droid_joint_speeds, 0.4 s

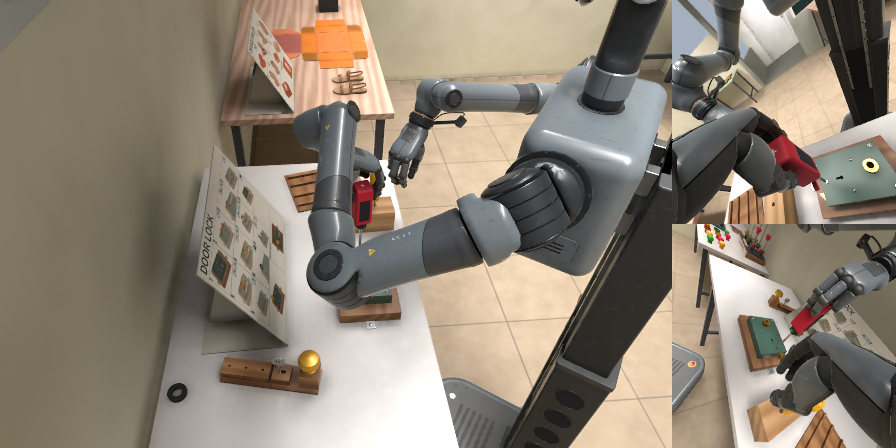R joints 8 58 -23 130 77 -68 -35, 425 -156 204, 1 1 -100, 17 99 1, 24, tips 17 26 124, 25 67 125, 6 67 125, -13 40 67. L joints 47 39 -42 108 97 -91 -61, 452 25 262, 0 0 -100, 62 79 0, 36, tips 14 -19 124, 26 -71 125, 6 -72 125, -14 -43 56. Torso joints 847. Base. Camera 22 803 1005, 40 -61 -69, -84 -54 -1

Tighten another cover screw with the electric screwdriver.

[0.00, 0.00, 0.00, 0.00, 0.00, 0.00, 0.00, 0.74, 0.000, 0.000, 0.000, 0.000, 0.000, 0.000, 0.000, 0.000, 0.000, 0.000, 0.000, 0.000, 0.00, -0.03, -0.03, -0.06, 0.00, -0.03, -0.11, 0.78, 0.000, 0.000, 0.000, 0.000, 0.000, 0.000, 0.000, 0.000, 0.000, 0.000, 0.000, 0.000, 0.000, 0.000, 0.000, 0.000]
